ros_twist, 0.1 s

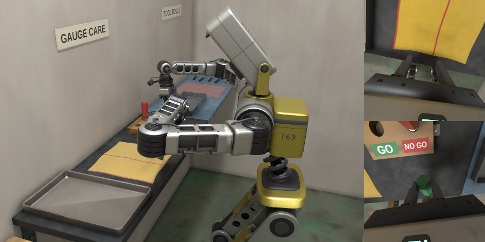R 451 -347 957, -8 1 -100, 0 -100 -1, 30. L 369 47 938, 24 -3 -97, -11 -99 0, 60. Base. Camera 72 1161 1553, 19 -90 -39, -98 -21 1

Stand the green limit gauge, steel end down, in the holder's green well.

right_twist: {linear: {x: 0.096, y: 0.064, z: 0.067}, angular: {x: 0.07, y: -0.66, z: 0.09}}
right_gripper: {position: 0.020}
left_twist: {linear: {x: 0.000, y: 0.000, z: 0.000}, angular: {x: 0.00, y: 0.00, z: 0.00}}
left_gripper: {position: 0.060}
cmd_vel: {linear: {x: 0.000, y: 0.000}, angular: {z: 0.00}}
